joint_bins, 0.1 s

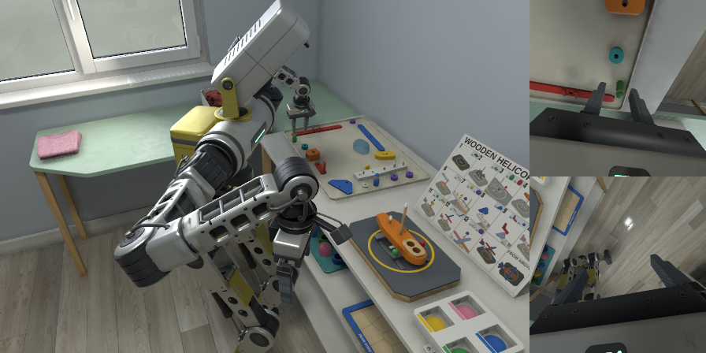R joints 132 82 -103 110 106 -115 30, 331 -400 340, 0 0 -100, 0 -100 0, 110. L joints 63 133 -104 109 86 -54 -78, 54 614 90, -9 15 -98, -84 -55 0, 42. Torso joints 393. Base. Camera 476 -904 917, -30 77 -57, 94 34 -4

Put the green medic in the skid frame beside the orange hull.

128 128 128 128 128 128 128 255 128 129 127 124 129 129 123 96 128 128 128 128
